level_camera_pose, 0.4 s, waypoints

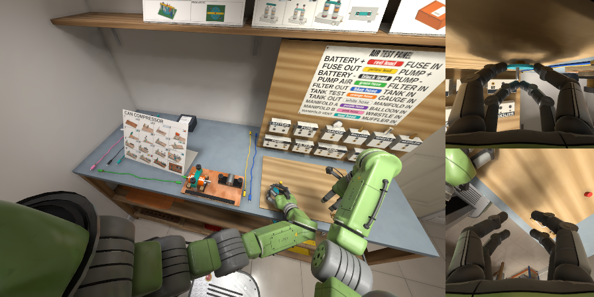R 447 615 268, 0 100 0, 83 0 56, 38, tips 18 -27 146, 18 27 146, -18 26 146, -18 -26 146. L 269 730 380, -9 50 86, -100 0 -10, 42, tips 18 29 146, 18 -28 146, -18 -7 147, -18 7 147. Base. Camera 768, 0 74 67, 100 0 0
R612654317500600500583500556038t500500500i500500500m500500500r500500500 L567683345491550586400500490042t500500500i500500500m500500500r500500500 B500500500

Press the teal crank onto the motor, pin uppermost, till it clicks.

R612654317500600500583500556039t500500501r500501500 L567683345491550586400500490024t500485496i500522494m500518490r500482490
